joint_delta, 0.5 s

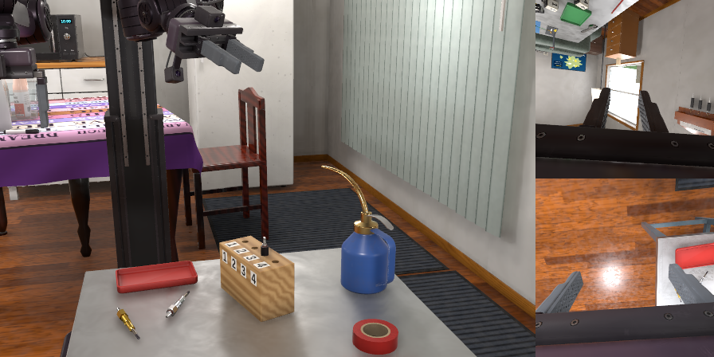R joints 23 -4 5 78 -29 -102 26, 560 -194 274, 0 0 -100, 0 100 0, 110. L joints 35 -10 -27 52 58 -28 6, 740 184 374, 77 51 -37, -55 83 0, 36. Torso joints 945. Camera 1590 43 437, -94 19 -27, 20 98 -1

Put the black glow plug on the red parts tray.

R501499502503501496498500 L501503496505502493498500 T487
